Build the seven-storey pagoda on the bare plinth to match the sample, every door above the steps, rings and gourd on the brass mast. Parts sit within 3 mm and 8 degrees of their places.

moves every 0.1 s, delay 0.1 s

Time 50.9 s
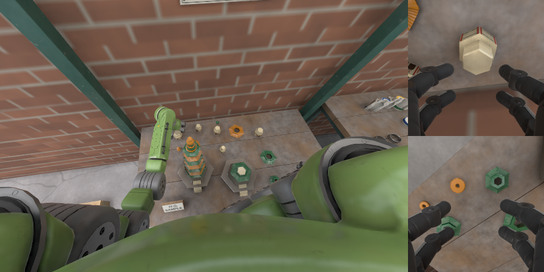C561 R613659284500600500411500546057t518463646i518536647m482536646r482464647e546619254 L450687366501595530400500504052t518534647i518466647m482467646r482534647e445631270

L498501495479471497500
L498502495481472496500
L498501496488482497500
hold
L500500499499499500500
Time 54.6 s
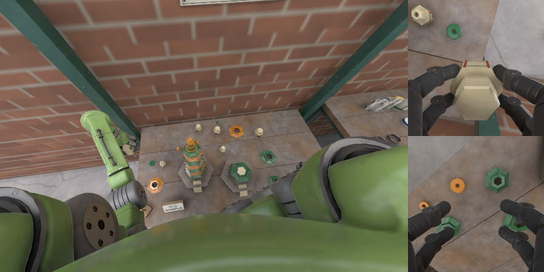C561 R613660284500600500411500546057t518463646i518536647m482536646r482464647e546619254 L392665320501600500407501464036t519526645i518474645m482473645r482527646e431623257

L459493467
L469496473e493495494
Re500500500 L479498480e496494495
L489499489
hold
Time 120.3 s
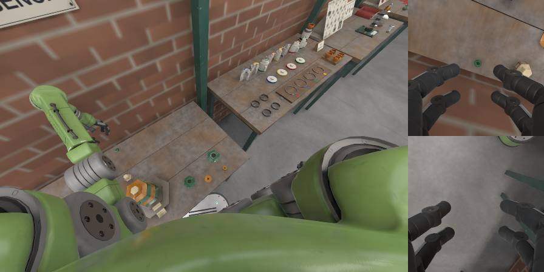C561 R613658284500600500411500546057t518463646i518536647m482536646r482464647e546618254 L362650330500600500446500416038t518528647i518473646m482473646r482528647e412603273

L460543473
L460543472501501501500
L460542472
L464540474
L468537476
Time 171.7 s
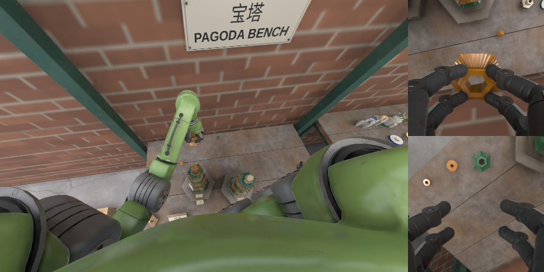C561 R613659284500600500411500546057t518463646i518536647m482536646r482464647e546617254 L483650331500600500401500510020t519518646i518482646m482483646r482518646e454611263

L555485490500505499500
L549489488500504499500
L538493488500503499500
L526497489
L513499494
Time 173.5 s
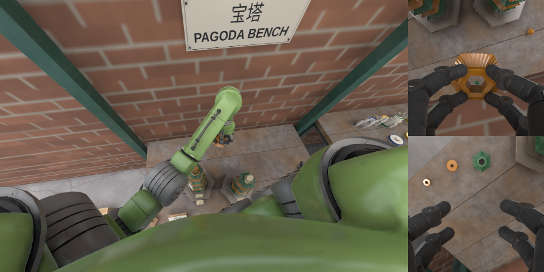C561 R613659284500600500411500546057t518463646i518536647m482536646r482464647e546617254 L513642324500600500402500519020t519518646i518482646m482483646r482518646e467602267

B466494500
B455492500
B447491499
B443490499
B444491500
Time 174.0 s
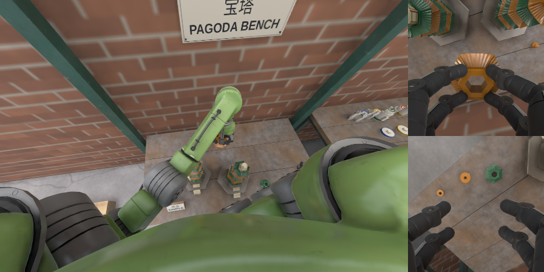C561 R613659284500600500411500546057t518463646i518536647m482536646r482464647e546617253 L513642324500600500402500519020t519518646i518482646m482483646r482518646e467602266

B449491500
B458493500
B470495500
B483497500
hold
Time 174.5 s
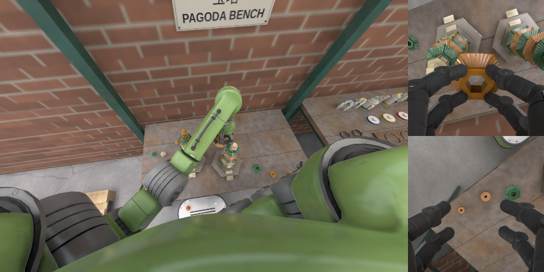C561 R613659285500600501411499546057t518463646i518536647m482536646r482464647e545618255 L513642325500600501402500519020t519518646i518482646m482483646r482518646e466602269

hold
hold
hold
hold
Li501527488m501528487r501472487
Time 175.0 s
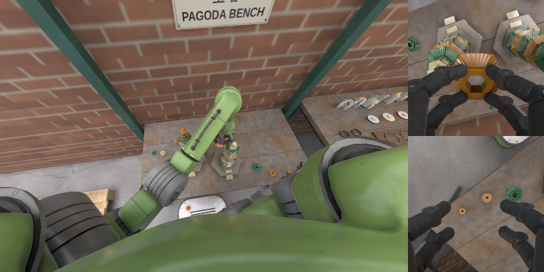C561 R613659284500600500411500546057t518463646i518536647m482536646r482464647e546617253 L513643324500600500402500519020t519518646i518482646m482483646r482518646e467602266

hold
hold
hold
L509503500500496500500
L520506501500492500500
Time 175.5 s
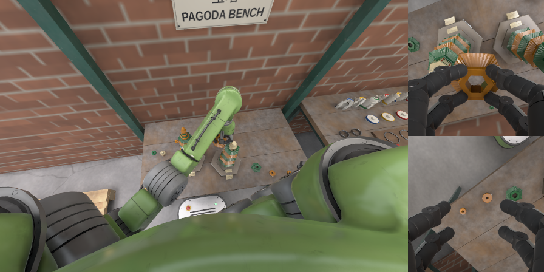C561 R613659284500600500411500546057t518463646i518536647m482536646r482464647e546617254 L513642324500600500402500519020t519518646i518482646m482483646r482518646e467602267

L533510502500485500500
L540513503500479499500
L536512503501481499500
L527509502501488499500
L515505500501494499500
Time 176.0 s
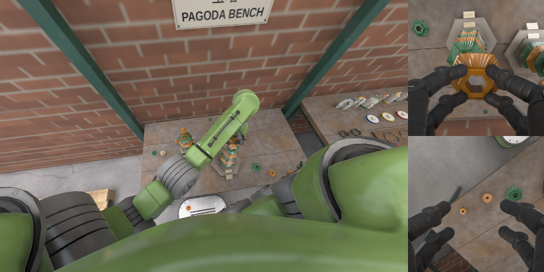C561 R613659284500600500411500546057t518463646i518536647m482536646r482464647e545617254 L529648326500600500400500492020t519518646i518482646m482483646r482518646e476600272

hold
hold
hold
L499506500i501527488m501528486r501472487
L499512501
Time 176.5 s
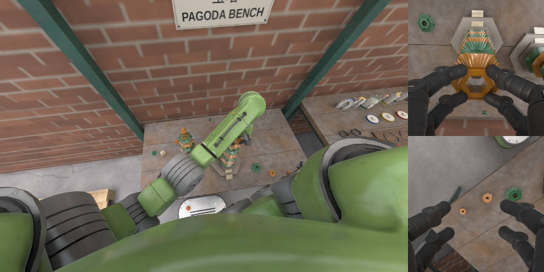C561 R613659284500600500411500546057t518463646i518536647m482536646r482464647e546617254 L533649326501600501401501486020t519518646i518482646m482483646r482518646e479600273

L499513500
L499510500
L499512499
L499515499
L500515499i501527488m501528486r501472487
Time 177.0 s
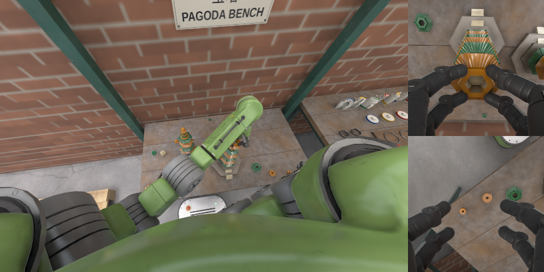C561 R613659284500600500411500546057t518463646i518536647m482536646r482464647e546617254 L533655326501600501401501486020t519518646i518482646m482483646r482518646e478603273

L500512500i501527488m501528486r501472487
L500506500i501527488m501528486r501472487
Li501527488m501528487r501473488
Li501527488m501528487r501473488
Li501527488m501528487r501473488
L499502499t499486494i501521491m501521490r501479491
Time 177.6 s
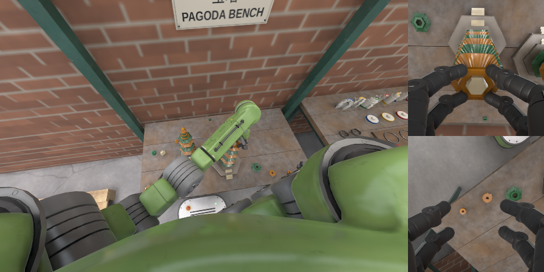C561 R613659284500600500411500546057t518463646i518536647m482536646r482464647e546617254 L533660327501600501401501486020t519518646i518482646m482483646r482518646e478606273

L499501499t500495499i500507498m500508498r500492498
Lt500501500i500499500m500499500r500501500
Lt500501500i500499500m500499500r500501500
L499499499t500502500i500499500m500499500r500501500
L499492499t500502500i500498500m500498500r500502500
L498482500500499500500
L494475505500497500500t500507500i500492500m500492500r500508500
L488473511500495500500t500507500i500492500m500491500
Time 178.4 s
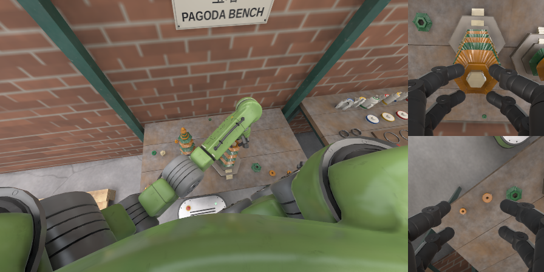C561 R613659284500600500411500546057t518463646i518536647m482536646r482464647e545617254 L533655327501600501401501485028t519522647i518478646m482479646r482522646e478604272

L477470520500492500500
L467468528500489500500t500503500r500503500e490484514
L459470532499486500500e486485516
L454475533499483500500
L450480532500482501500
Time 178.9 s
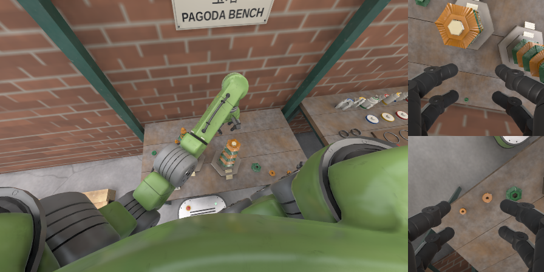C561 R613660284500600500411500546057t518463646i518536647m482536646r482464647e546618254 L517640340501600500406501466043t519530647i518471646m482470646r482529646e474596278

L446485531500481501500i500499500
L444491529500480500500
L443497526500479500500
L442505522500479501500
L442512519500479501500
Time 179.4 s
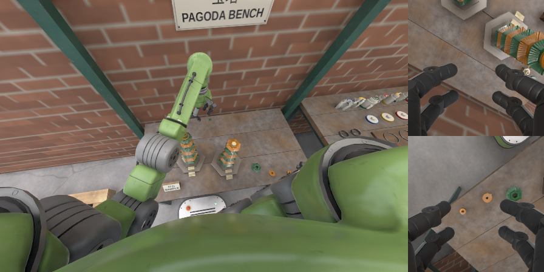C561 R613660284500600500411500546057t518463646i518536647m482536646r482464647e546618254 L488634356501600500425501434044t519530647i518470646m482470646r482529646e462590286

L443522514500478501500
L445529510501478501500e478519501
L450537505501478501500
L454543501500478500500
L459548497500479500500
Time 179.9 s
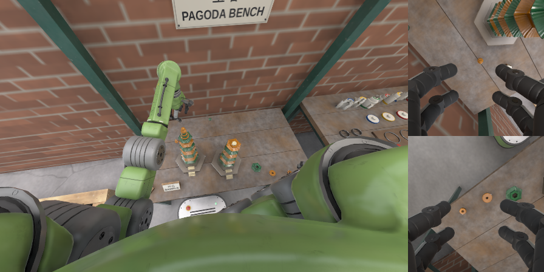C561 R613658284500600500411500546057t518463646i518536647m482536646r482464647e546617254 L459648363500600500457500409044t519530647i518470646m482470646r482529646e450596287

L465552494501480501500
L471556490501480501500
L475558488501481500500
L479559486501482500500
L484560485501483501500
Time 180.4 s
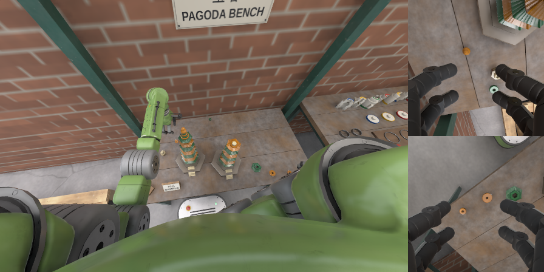C561 R613658284500600500411500546057t518463646i518536647m482536646r482464647e546617254 L442677359501600500493500400044t519530647i518470646m482470646r482529646e443609283

L488561483500485501500
L492561482501487500500
L495557483501488500500
L498551484501490501500
L501540487501494501500
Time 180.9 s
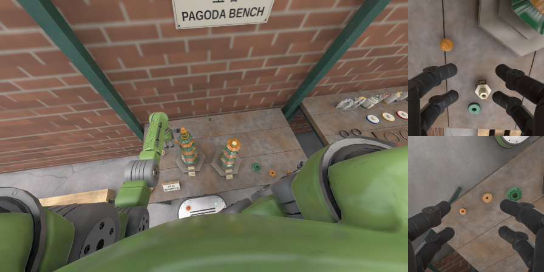C561 R613658284500600500411500546057t518463646i518536647m482536646r482464647e546617254 L437708350501600499520499402044t519530647i518470646m482470646r482529646e441621278

L503529490501497500500
L502514495501498500500
L501505498
Re500499500 Le500504497
hold
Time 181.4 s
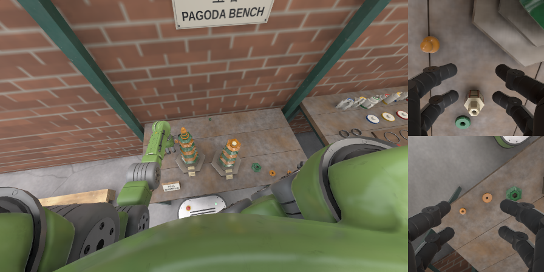C561 R613658284500600500411500546057t518463646i518536647m482536646r482464647e546617254 L437718347500600500525500403044t519530647i518470646m482470646r482529646e441625277

hold
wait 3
L501500500
hold
hold
hold
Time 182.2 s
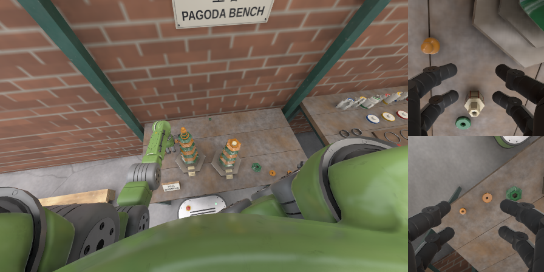C561 R613658284500600500411500546057t518463646i518536647m482536646r482464647e546617254 L437718347500600500525500403044t519530647i518470646m482470646r482529646e441625276

L492498498t499495500i500504500m500505500r500496500
L482497496
L471502492500498500500t500495500i500504500
L465509489500497500500t500496500i500504500m500504500r500496500
L467516490500498500500t500498500i500502500m500502500r500498500
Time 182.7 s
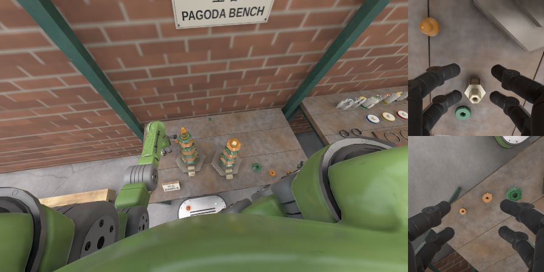C561 R613658284500600500411500546057t518463646i518536647m482536646r482464647e546617254 L428718345500600500526500404035t518524647i518474646m482475646r482526646e438625275

L474521493500498500500t500493498i500510498m500511498r500490498
L485524496t500499500i500501500m500501500r500499500
L495524499t500494498i500507498m500507498r500493498
L499520500t500500501i500499501m500500501r500501501
L500515500t500495501i500505501m500506501r500495501
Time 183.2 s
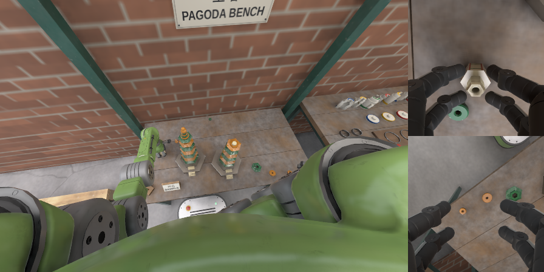C561 R613658284500600500411500546057t518463646i518536647m482536646r482464647e546616254 L419730343501600499529499404021t518518645i518481645m482482645r482519645e434627278

L500508499t500498501i500507501m500497501r500493501
Lt500496501i500504501r500497501
Lt500498499i500501499m500503499r500499499
Lt500492497i500511495m500514496r500490496
Lt500488494i500518492m500520493r500484493
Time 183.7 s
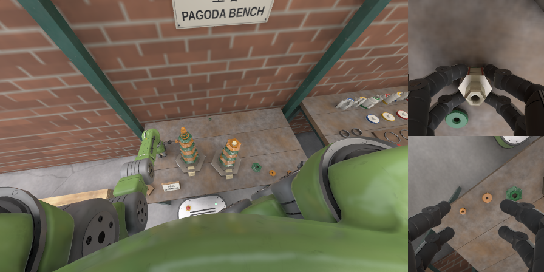C561 R613658284500600500411500546057t518463646i518536647m482536646r482464647e546617254 L419732343500600500529500404017t518516647i518483647m482482646r482516646e433627280

Lm500517494r500484493
Lr500483493
Lt500489495i500517493
L500499499t500488495i500518493m500517493r500483493
L500490499m500518493r500482493
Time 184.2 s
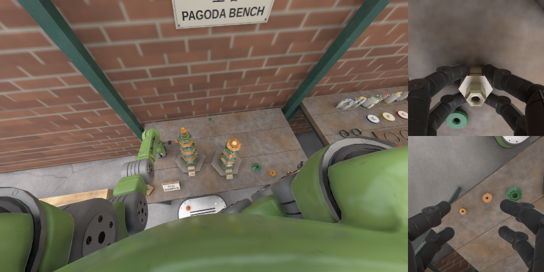C561 R613658284500600500411500546057t518463646i518536647m482536646r482464647e546617254 L419732343500600500529500404014t519514646i518484646m482485646r482515646e433628280

L500479500i500519492r500482492
L501465502500504500500t499487494i500520491m500519491r500480491
L502453505500508500500t499485494i500522490m500522491r500478490
L505444510500511500500t500485493i500523489m500522490
L509440514500513500500
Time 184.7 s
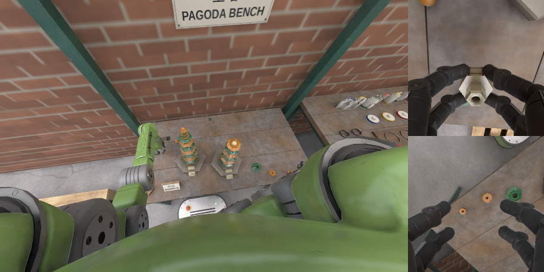C561 R613658284500600500411500546057t518463646i518536647m482536646r482464647e546617254 L420715344500600501521501402014t519514646i518485646m482485646r482515646e435626274

L513440517499516500500
L516441519499518500500
Re500499500 L521442521499520500500e505481516
L525444522499522499500
L530445522499524499500
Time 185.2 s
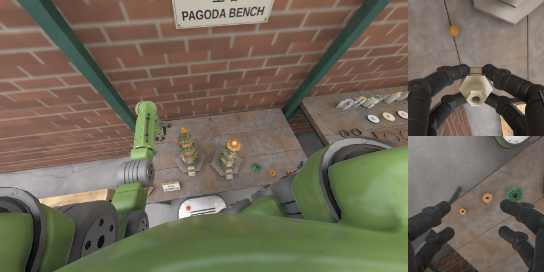C561 R613658284500600500411500546057t518463646i518536647m482536646r482464647e546616254 L429683354500600501489501401014t519514646i518485646m482485646r482515646e438616276

L534448520499525500500
L540451518500527500500
L545455516500529500500
L550459512499531499500
L553464507499533499500
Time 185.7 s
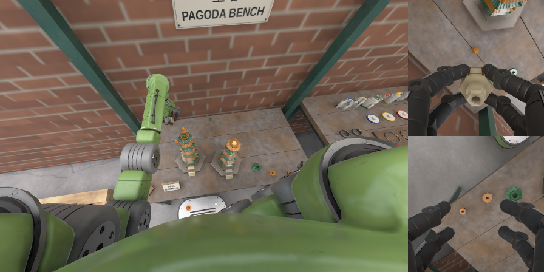C561 R613658284500600500411500546057t518463646i518536647m482536646r482464647e546616254 L449657364500600501443500418014t519514646i518485646m482485646r482515646e444604286

L556470501500534500500
L559475495500535500500
L561481489500536499500
L561487483500538499500
L560493478500538500500
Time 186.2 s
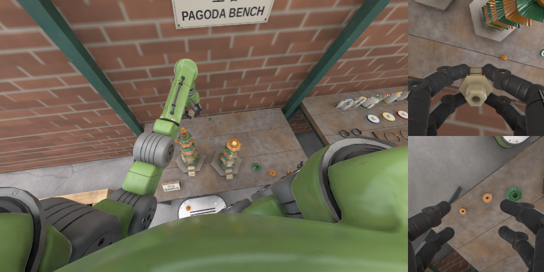C561 R613658284500600500411500546057t518463646i518536647m482536646r482464647e546616254 L481644362500600500405500470014t519514646i518485646m482485646r482515646e457596290

L558497473500538500500
L556501469500539499500t499485494i501522490m501522490
L555504466500538499500i501522490m501522490
L552507462499536500500i501522490m501522490r501477490
L549509460499535500500
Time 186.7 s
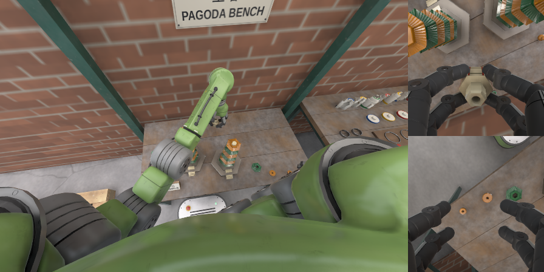C561 R613658284500600500411500546057t518463646i518536647m482536646r482464647e546616254 L512643346500600501408499540014t519514646i518485646m482485646r482515646e470597283

L544512461500531499500
L538512463500525499500
L528510470500518500500
L519507478500512500500
L510503488499506499500
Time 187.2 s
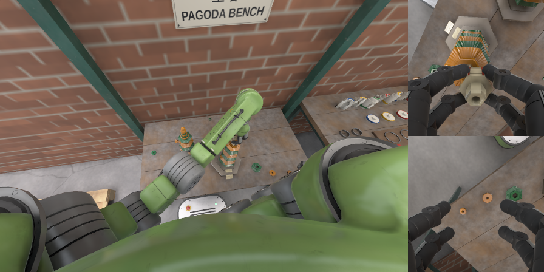C561 R613658284500600500411500546057t518463646i518536647m482536646r482464647e545616254 L532649328499600501437499578014t519514646i518485646m482485646r482515646e479602275

hold
hold
hold
hold
Li501522489m501522489r501477489
Li501522489m501522489r501477489
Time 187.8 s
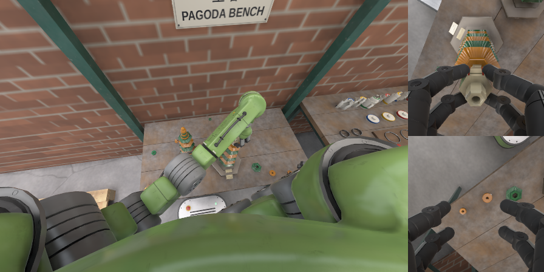C561 R613658284500600500411500546057t518463646i518536647m482536646r482464647e545616254 L533649326500600500440500580014t519514646i518485646m482485646r482515646e480603274

L498500499i501522489m501522489r501477489
Li501522490m501522490r501477489
hold
hold
L500505500501500500500
L499509500
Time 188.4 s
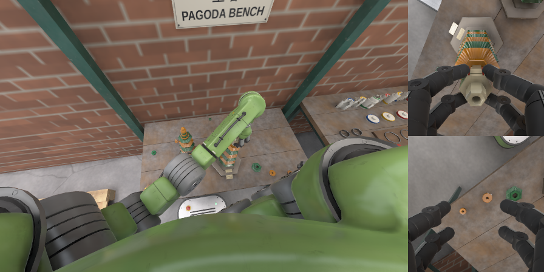C561 R613658284500600500411500546057t518463646i518536647m482536646r482464647e545616254 L533649326500600500440500580014t519514646i518485646m482485646r482515646e479603273

L499511499
L499509499
L499508499
L499507499i501522490m501522490r501477489
Li501522490m501522490r501477489
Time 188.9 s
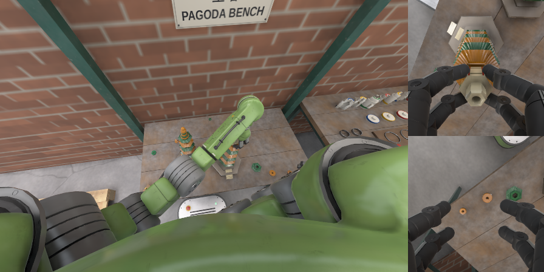C561 R613658284500600500411500546057t518463646i518536647m482536646r482464647e545616254 L533654326500600500440499580014t519514646i518485646m482485646r482515646e479606273

L499501499i501522490m501522490r501477489
Li501522490m501522490r501477489
Li501522490m501522490r501477489
Lt499489495i501517493m501517493r501482492
Lt500496499i500506498m500506498r500494498
Lt500501500i500499500m500499500r500501500
L499500500t500501500i500499500m500499500r500501500
L499499500t500502500i500499500m500499500r500501500
L499491499t500502500i500498500m500498500r500502500
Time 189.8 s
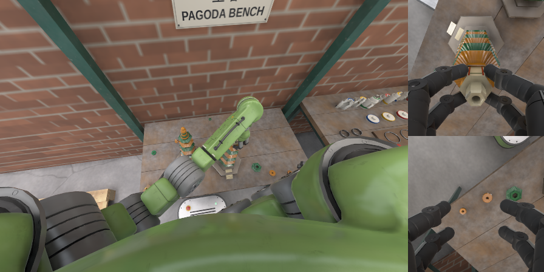C561 R613658284500600500411500546057t518463646i518536647m482536646r482464647e545616254 L533655326500600501440499580018t519516646i518483646m482483646r482517646e479606273

L500481499
L500473499t500504500i500495500m500496500r500504500
L500472501500499500500t500504500i500496500m500496500r500504500
L504477506500495500500t500504500
L507484510499492500500m500498500
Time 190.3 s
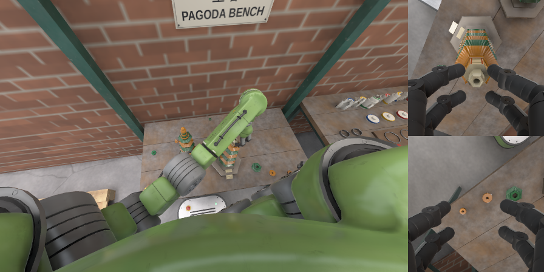C561 R613658284500600500411500546057t518463646i518536647m482536646r482464647e545616254 L533645326500600501439499579027t519521646i518479646m482479646r482521646e480600274

L506492508
L502498503500498500500
hold
hold
hold
